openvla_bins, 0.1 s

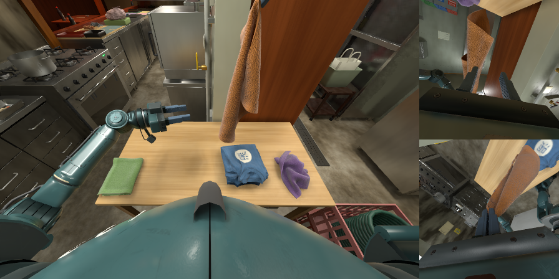R 114 -307 301, -59 41 69, 59 81 2, 2. L -90 -97 504, 94 -20 28, -34 -70 63, 48. Base. Head 0 49. Camera 1428, 0 -66 -75

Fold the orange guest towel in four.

128 128 128 128 128 128 0 128 128 128 128 128 128 112 126 142 128 128 128
